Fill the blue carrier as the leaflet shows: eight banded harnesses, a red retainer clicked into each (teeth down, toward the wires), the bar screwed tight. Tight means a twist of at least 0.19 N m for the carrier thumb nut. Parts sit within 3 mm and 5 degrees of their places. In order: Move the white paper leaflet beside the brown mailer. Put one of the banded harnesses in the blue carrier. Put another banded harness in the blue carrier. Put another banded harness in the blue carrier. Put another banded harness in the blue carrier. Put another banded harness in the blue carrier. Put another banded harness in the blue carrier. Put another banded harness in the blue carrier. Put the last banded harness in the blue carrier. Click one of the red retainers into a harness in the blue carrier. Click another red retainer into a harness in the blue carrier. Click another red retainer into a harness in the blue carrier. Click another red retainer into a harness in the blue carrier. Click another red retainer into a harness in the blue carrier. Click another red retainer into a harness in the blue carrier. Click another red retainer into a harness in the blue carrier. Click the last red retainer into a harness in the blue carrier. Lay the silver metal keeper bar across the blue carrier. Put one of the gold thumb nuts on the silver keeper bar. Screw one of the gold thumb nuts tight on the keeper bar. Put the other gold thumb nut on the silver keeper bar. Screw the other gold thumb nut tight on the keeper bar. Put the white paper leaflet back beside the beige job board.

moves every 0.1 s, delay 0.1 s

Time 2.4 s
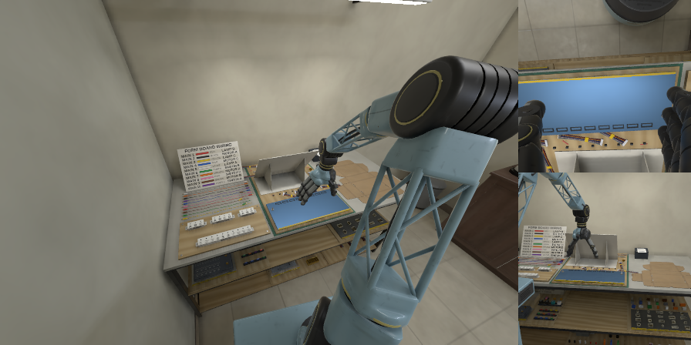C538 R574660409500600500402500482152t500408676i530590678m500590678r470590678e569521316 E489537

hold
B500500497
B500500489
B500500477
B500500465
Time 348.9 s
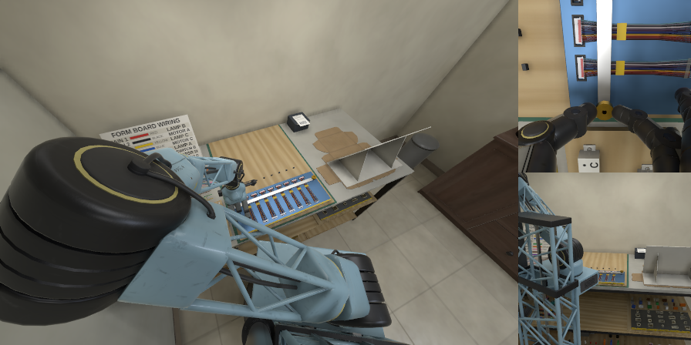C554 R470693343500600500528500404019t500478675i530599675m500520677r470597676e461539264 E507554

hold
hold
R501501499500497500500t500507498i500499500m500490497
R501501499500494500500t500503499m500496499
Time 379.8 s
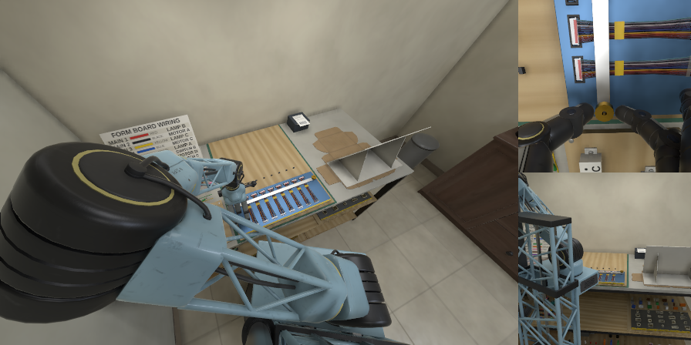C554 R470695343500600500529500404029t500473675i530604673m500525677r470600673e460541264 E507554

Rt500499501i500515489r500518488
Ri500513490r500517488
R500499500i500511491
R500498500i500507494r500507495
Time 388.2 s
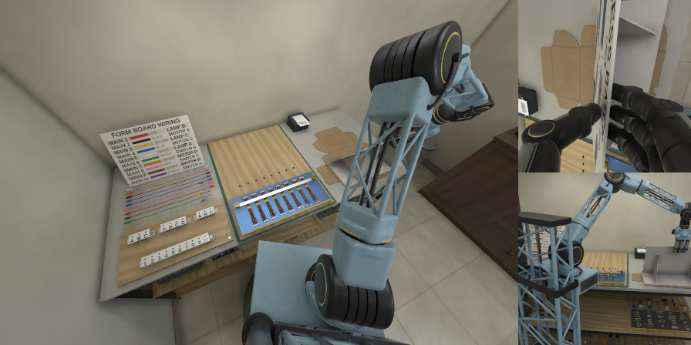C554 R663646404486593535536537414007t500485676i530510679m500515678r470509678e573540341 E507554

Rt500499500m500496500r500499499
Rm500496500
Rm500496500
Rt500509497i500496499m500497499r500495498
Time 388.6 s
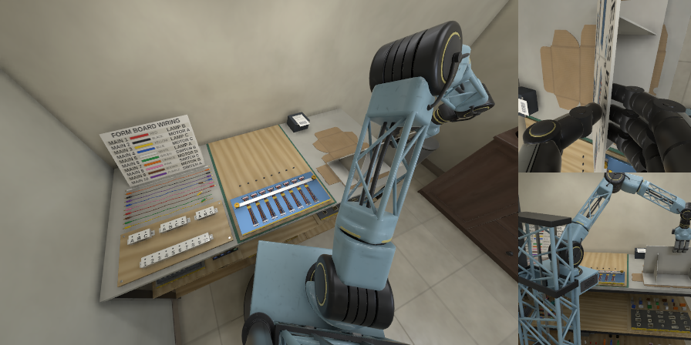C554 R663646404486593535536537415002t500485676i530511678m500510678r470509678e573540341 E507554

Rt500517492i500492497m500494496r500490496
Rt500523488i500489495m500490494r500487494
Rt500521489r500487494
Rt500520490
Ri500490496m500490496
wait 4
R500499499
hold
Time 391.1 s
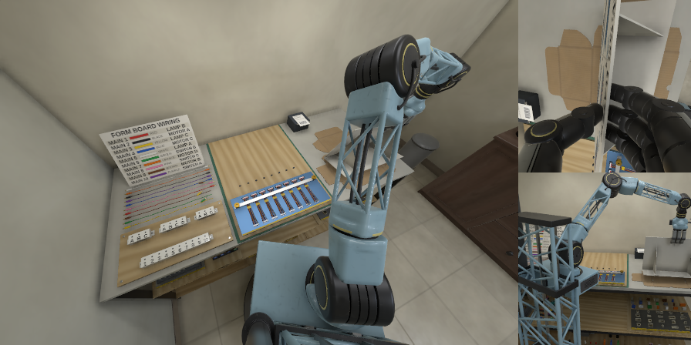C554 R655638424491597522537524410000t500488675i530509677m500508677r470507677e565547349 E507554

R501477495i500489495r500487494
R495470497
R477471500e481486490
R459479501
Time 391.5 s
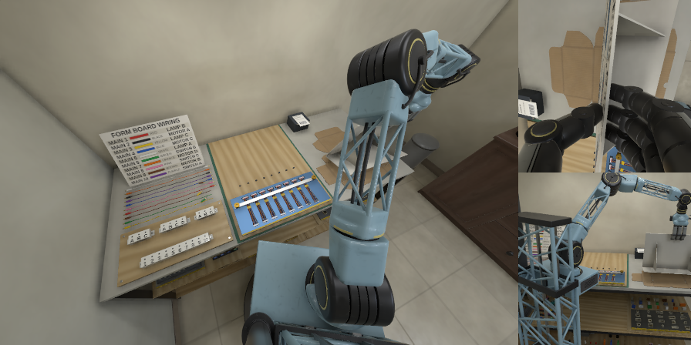C554 R655630423491597522537524410000t500488675i530509677m500508677r470507677e564544346 E507554

R446488502
R443495500
R443499500499501500500e459485484
R441500501e459488484
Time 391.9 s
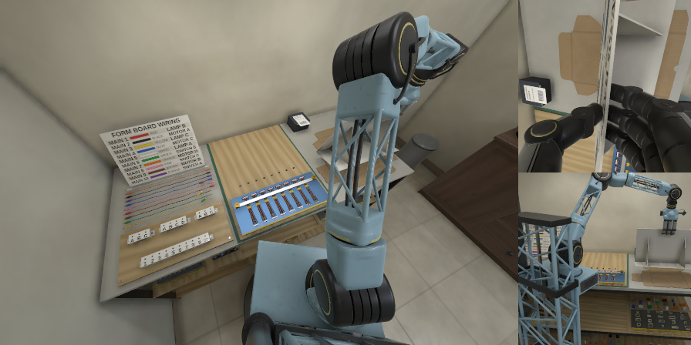C554 R637624423491597523537524410000t500488675i530509677m500508677r470507677e551536340 E507554

R441499502e462489483
R442498501500500501500e465489480
R443498501
R442500501
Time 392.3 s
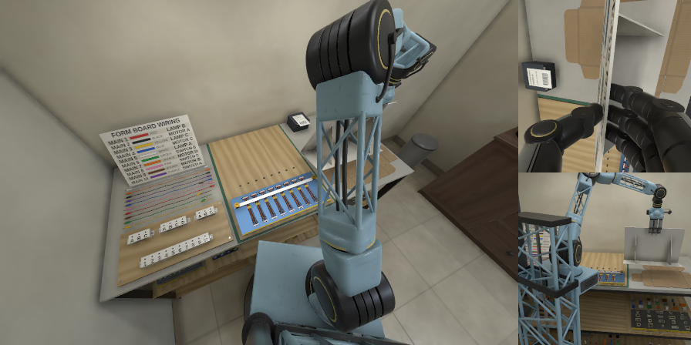C554 R613624424491597522536524410000t500488675i530509677m500508677r470507677e535531333 E507554

R441499501
R442499500499501500500e468493480
R442498501e469495481
R442500501e470497481
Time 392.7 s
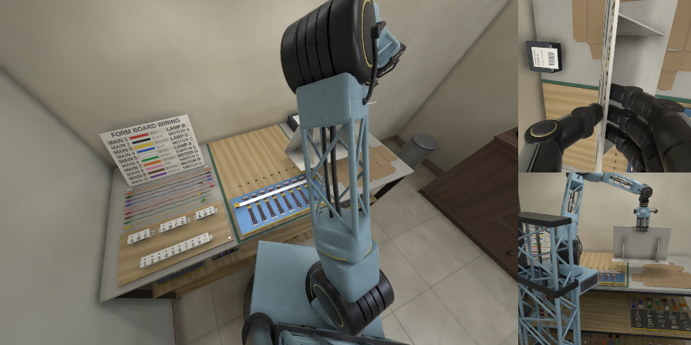C554 R590624424491597522536524410000t500488675i530509677m500508677r470507677e522527325 E507554

R443500501e473497481
R443499500e474498481
R442499501
R442499501
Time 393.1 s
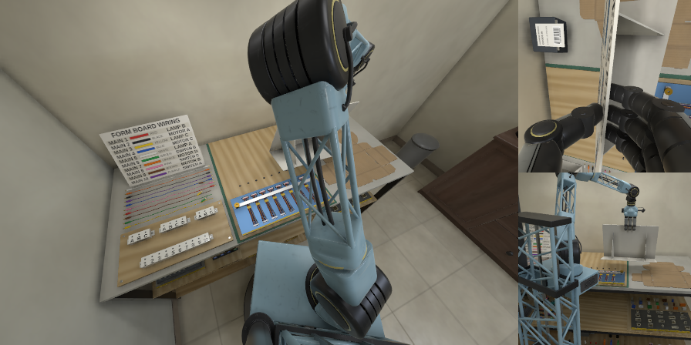C554 R567624425492597522535524410000t500488675i530509677m500508677r470507677e510526317 E507554

R443499501
R443499501500501501500e475503484
R442499501
R441499501
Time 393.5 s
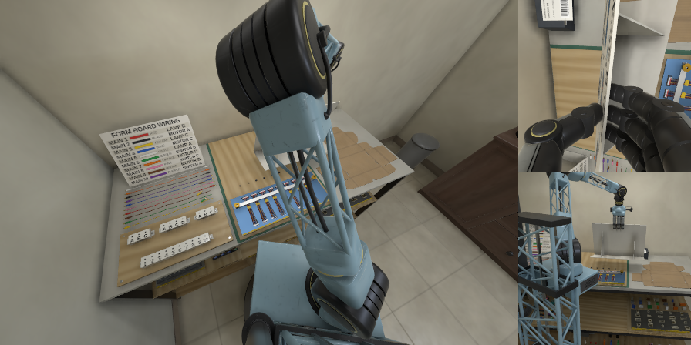C554 R543624426492597522535524409000t500488675i530509677m500508677r470507677e500527310 E507554

R442499501
R443499501
R443499501e476509489
R443499501
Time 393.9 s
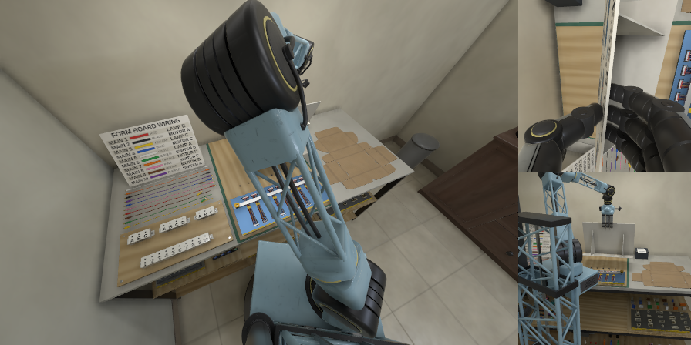C554 R520624426492597522534524409000t500488675i530509677m500508677r470507677e491529304 E507554

R443500501i500488495m500491497
R444501501500501500500
R452509500
R461518500
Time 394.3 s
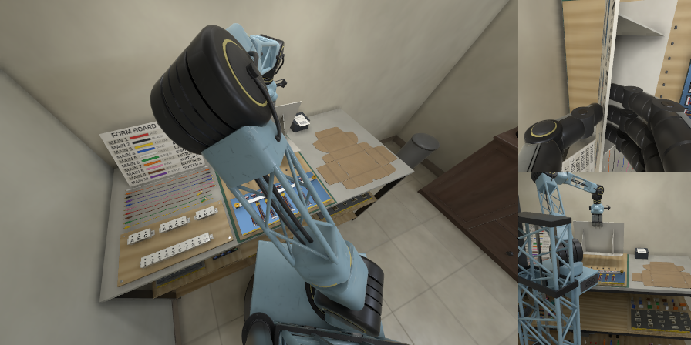C554 R497624427492597522534524409000t500488675i530509677m500508677r470507677e482533300 E507554

R479521500500500501500
R493518500
R500515500e495506503
R502513499
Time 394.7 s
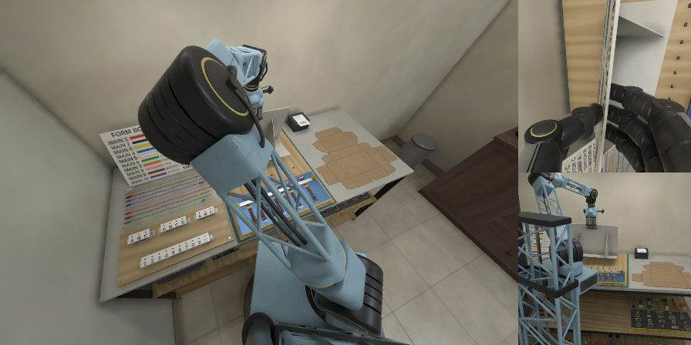C554 R486632427492597522533523409000t500488675i530509677m500508677r470507677e477537301 E507554

R502510495501500500500
R504506490502500501500
R507505482504500502500
R509506475505500502500
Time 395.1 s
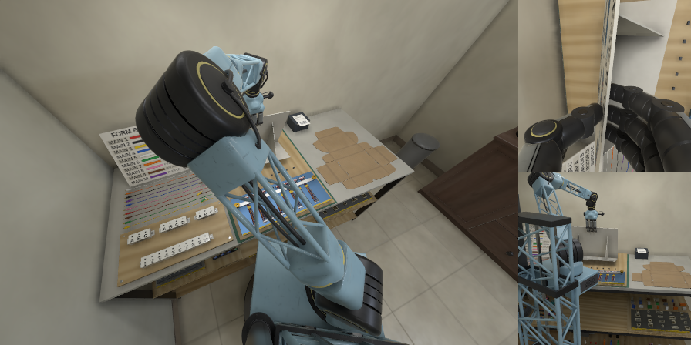C554 R487637426491597523533525409000t500488675i530509677m500508677r470507677e476538300 E507554

R512508469505500502500
R512509468505500501500
R512511470505500501500
R510511473505500501500
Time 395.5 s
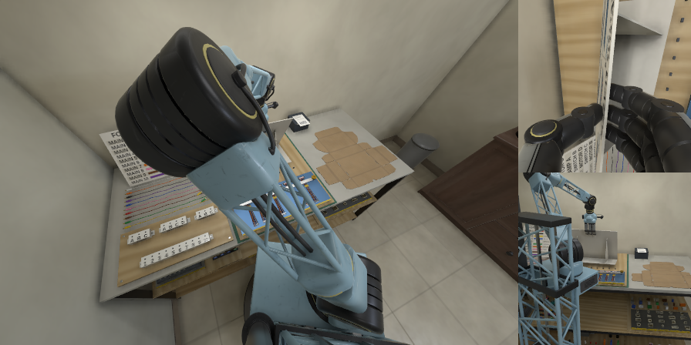C554 R491640415489595530533532411000t500488675i530509677m500508677r470507677e480530289 E507554

R508509479503501502500
R506507486502501501500
R502504493
hold
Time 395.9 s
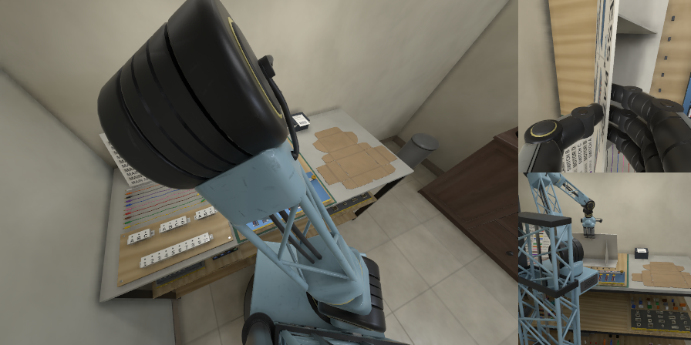C554 R494644406487593535532537413000t500488675i530508677m500508677r470507678e485524283 E507554

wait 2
Rt500510496i500494498m500496498r500493497
Rt500501500i500499500m500499500r500499500
Rt500499500i500501500m500501500r500501500
hold
Rt500500499i500501499m500501499r500501499
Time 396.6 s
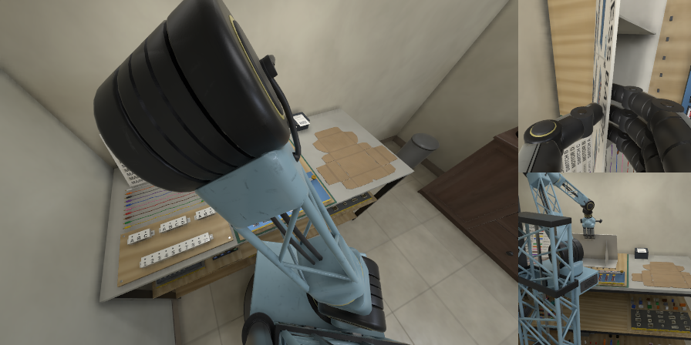C554 R494644406487593535532537413000t500486675i530510678m500509678r470509678e486524282 E507554

Rt500499500m500501500
Rt500495500i500506500m500506500r500505500
Rt500489500i500509500m500510500r500511500
R501500500t500486500i500512501m500513500r500514500
Rt500487501i500513501m500513501r500514501
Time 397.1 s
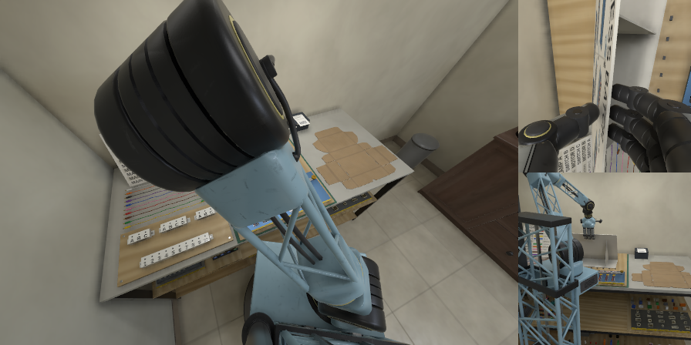C554 R494644406487593535532537413015t500479675i530517677m500517677r470516677e486524282 E507554

Rt500488501i500513501m500513501r500513501
Rt500491500i500511500m500510500r500511500
Rm500507500r500507500
Rt500498500i500503500
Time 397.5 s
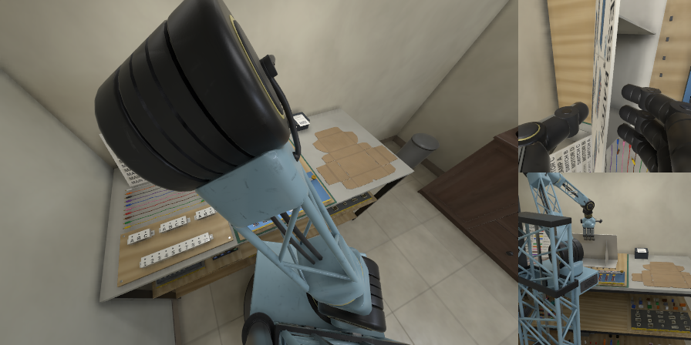C554 R494644406487593535532537413042t500466676i530532678m500531678r470531678e486524282 E507554

hold
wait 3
Re493504499
R500500500e486508498
Re482512498
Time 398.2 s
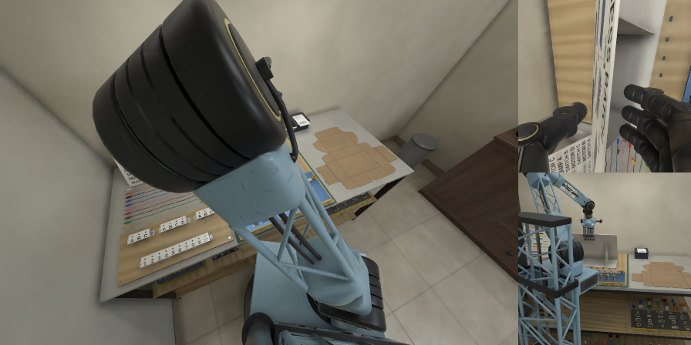C554 R494644406487593535532537413046t500464676i530533678m500533678r470533678e485524282 E507554

Re481513498
Re481514498
Re481514498
Re480515499
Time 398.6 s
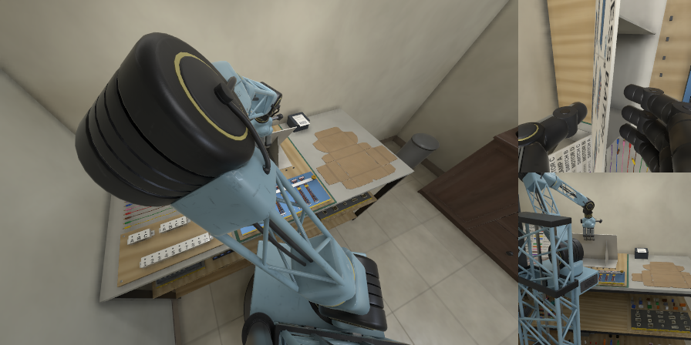C554 R494644406487593535532537413046t500464676i530533678m500533678r470533678e477529281 E507554

Re480516499
Re484513500
hold
hold
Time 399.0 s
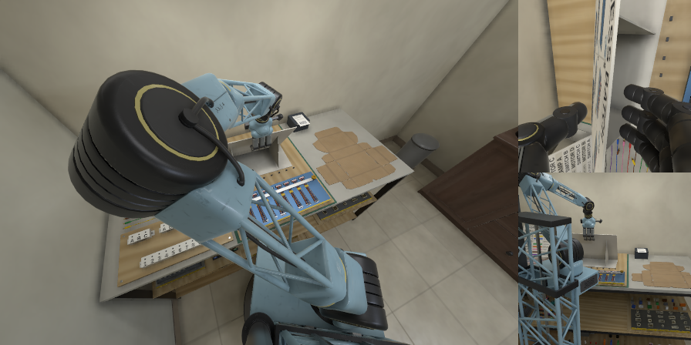C554 R494645406487593535532537413046t500464676i530533678m500533678r470533678e470535280 E507554

R501500500
R501498499
R501495498
R502489496
